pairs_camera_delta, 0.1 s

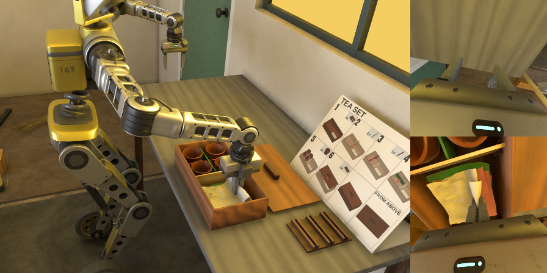R 95 161 1160, -6 84 53, 93 -15 34, 3. L -145 -328 1780, -6 84 54, -93 15 -34, 70. Base. Camera 803, 7 -84 -53

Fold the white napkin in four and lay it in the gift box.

R: position x=+4 y=+0 z=+1 grip=+16 | L: position x=+0 y=+0 z=+0 | base forward=+0 left=+0 turn_left=+0.0
